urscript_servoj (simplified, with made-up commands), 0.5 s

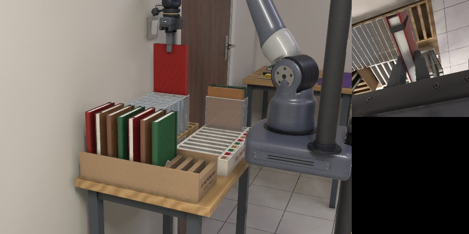R joints 21 40 53 0 86 -21, 570 -199 354, 0 0 -100, 0 -100 0, 17. Torso joints 541. Base. Camera -142 1338 564, 39 -88 -28, -91 -41 2
servoj([0.3715, 0.7013, 0.9298, -0.0027, 1.5040, -0.3727])
rq_move(216)
set_torso([0.541])
set_base([0.000, 0.000, 0.0000])

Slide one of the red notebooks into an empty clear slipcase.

servoj([0.3726, 0.7786, 1.0984, -0.0029, 1.2601, -0.3730])
rq_move(226)
set_base([0.000, 0.000, 0.0004])
